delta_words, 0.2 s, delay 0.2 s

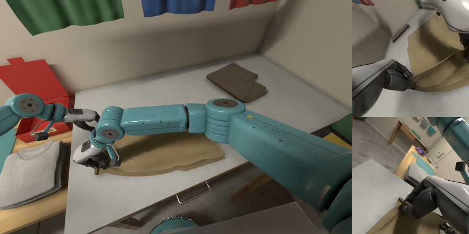R -269 478 186, -4 100 -1, -99 -4 -17, 0, tips 15 29 124, 20 42 123, 4 47 125. L -328 478 327, 0 100 0, -80 0 -60, 0, tips 16 -49 123, 22 -63 125, 5 -54 125. Base. Head -12 50. Camera 1369, 0 77 64, 100 0 0

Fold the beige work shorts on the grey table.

R left 5 down 21 near 2 tipright 2t504535485i498483490m502489494 L left 4 down 21 near 1 tipaway 0 open 1t503470483i498520492m500512493 B500500500 E500500
